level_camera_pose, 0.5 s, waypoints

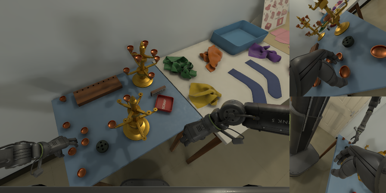R 181 546 168, 0 100 0, -97 0 -26, 20, tips 13 23 105, 20 56 105, 5 56 106, -8 34 55, -18 33 50. L -359 674 168, 0 100 0, -69 0 -73, 54, tips 13 -6 105, 20 -72 105, 6 -73 105, -8 -34 55, -18 -33 50. Base. Head 0 54. Camera 728, 0 81 58, 100 0 0
R545636292500600500403500474020t500500500i500500500m500500500r500500500l500500500 L410668292500600500431500427054t500500500i500500500m500500500r500500500l500500500 B500500500 E500500

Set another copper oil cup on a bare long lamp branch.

R545636292500600500403500474021 L410676292500600500431500427054r500500499l500500499 E501500
